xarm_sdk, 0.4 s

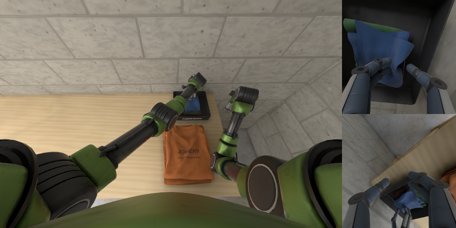R 539 -373 172, 17 0 -99, -83 53 -14, 39, tips 0 -29 145, 12 28 147, -12 27 146. L 705 -161 72, 0 0 -100, 100 7 0, 32, tips 0 25 146, 12 -24 147, -12 -24 147. Base. Head 0 58. Camera 104 -2 771, 53 0 -85, 0 -100 0
right.set_servo_cartesian([539.4, -373.3, 172.4, -171.7, 5.3, -121.9])
right.set_gripper_position(265)
right.move_thumb(0.0, -28.8, 145.3)
right.move_index(11.5, 27.7, 146.7)
right.move_middle(-11.5, 27.5, 146.5)
left.set_servo_cartesian([705.2, -160.8, 71.7, -180.0, -0.2, 93.8])
left.set_gripper_position(213)
left.move_thumb(0.0, 24.7, 145.6)
left.move_index(11.5, -23.9, 146.9)
left.move_middle(-11.5, -24.0, 146.7)
base.move(0.0, 0.0, 0.0)
head.move(0.0, 58.0)

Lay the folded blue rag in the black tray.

right.set_servo_cartesian([539.3, -373.3, 172.5, -171.7, 5.3, -121.9])
right.move_thumb(0.0, -28.9, 145.3)
right.move_index(11.5, 27.5, 146.6)
right.move_middle(-11.5, 27.6, 146.4)
left.set_servo_cartesian([696.4, -155.3, 104.9, -181.7, -0.1, 93.9])
left.set_gripper_position(260)
left.move_thumb(0.0, 28.4, 145.7)
left.move_index(11.5, -27.4, 147.0)
left.move_middle(-11.5, -27.4, 146.8)
base.move(-0.1, 0.2, 0.0)
